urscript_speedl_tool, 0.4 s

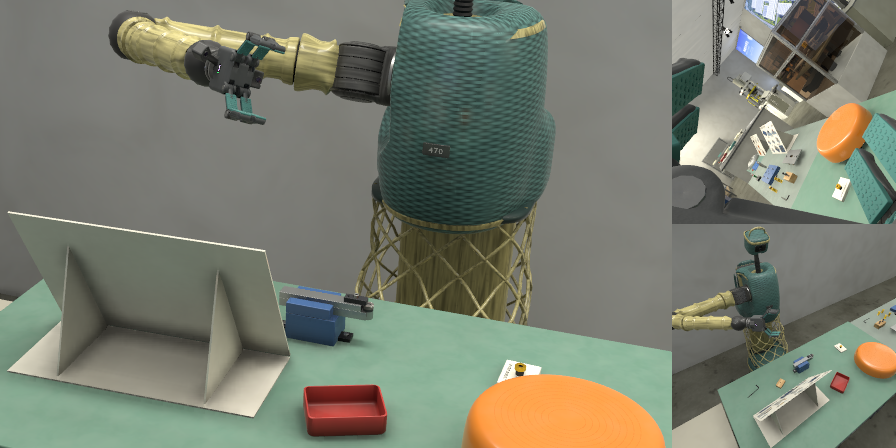R -103 476 1708, 51 -9 -86, -24 94 -24, 112. Camera 902, 2 39 92, 100 -4 0

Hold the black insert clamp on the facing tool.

speedl(in_tool([-0.129, 0.095, 0.165, -0.33, -0.20, 0.91]), a=5)
rq_move(0)
